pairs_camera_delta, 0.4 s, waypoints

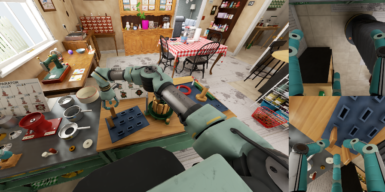R -226 65 666, 0 72 69, 48 60 -63, 34, tips 0 -26 146, 21 12 146, -22 13 147. L -450 203 228, 0 73 68, 74 -46 49, 142, tips 0 82 147, 71 -41 147, -71 -41 147. Base. Head -22 43. Camera 669, 0 -73 -69

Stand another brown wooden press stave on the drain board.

R: position x=+0 y=+0 z=+3 rotation rx=-0.1 ry=-0.6 rz=-0.6 grip=+1 index index_x=+2 index_y=+1 index_z=+1 middle middle_x=+0 middle_y=+0 middle_z=+0 | L: position x=+0 y=-1 z=+1 | base forward=+0 left=+0 turn_left=+0.0
